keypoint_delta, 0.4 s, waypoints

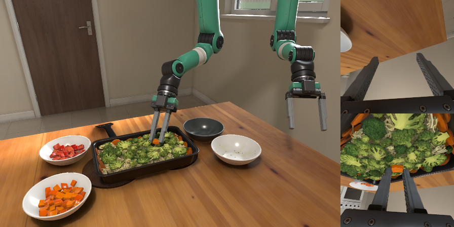R -50 384 675, -23 78 -58, 93 0 -37, 23. L 413 336 654, -10 74 -66, 99 0 -15, 80. Base. Camera 468, -1 40 92, 100 2 0

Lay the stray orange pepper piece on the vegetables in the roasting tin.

R499514499507503500498502503 L500500500 B500500500
